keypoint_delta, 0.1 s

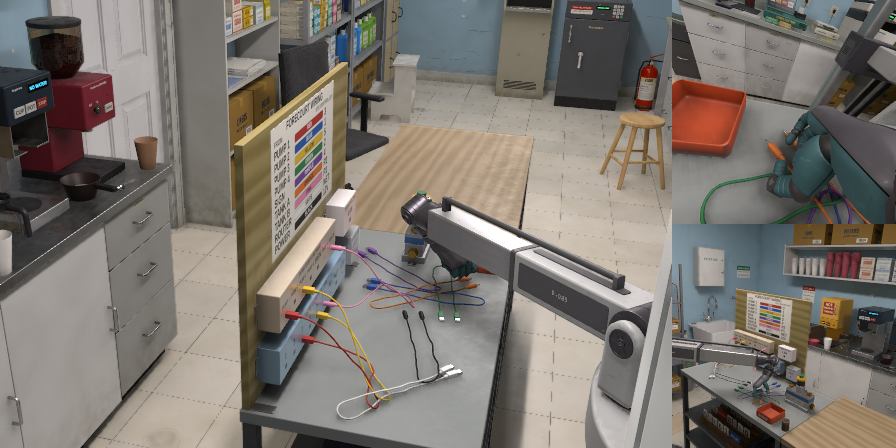R 360 1000 1980, 15 94 32, 81 7 -59, 10, tips 17 27 104, 17 69 105, 6 36 87, -8 32 78, -18 32 70. Base. Camera 1028, 1 40 92, 100 -2 0

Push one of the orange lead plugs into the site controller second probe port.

R502502501506501497498500501t500500500i500500500m500500501r500500499l500500501 B500500500
